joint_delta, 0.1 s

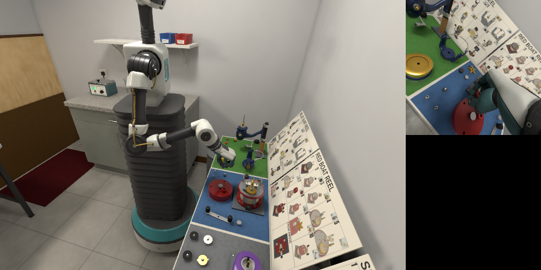R joints -8 21 121 19 -74 4, 399 -290 116, 0 0 -100, 99 12 0, 0, tips 16 38 122, 17 53 122, 6 44 70, -10 40 62, -21 39 56. Torso joints 425. Base. Camera 334 -1015 712, -6 86 -51, 100 8 2

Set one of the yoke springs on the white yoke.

R463489514515526468508t499492503i499511503m500499503r500500502l500500502 B500500500
